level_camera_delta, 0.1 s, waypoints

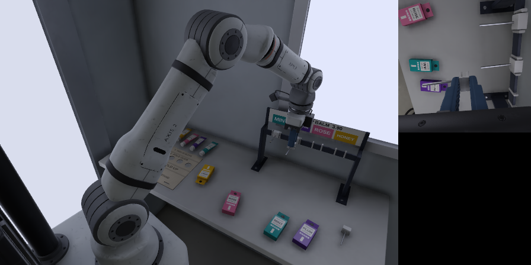R 295 524 690, -1 100 -1, 55 2 84, 14. Base. Camera 1594, -2 57 82, 100 4 0

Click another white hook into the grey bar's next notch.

R550497514500492499486 B500500500
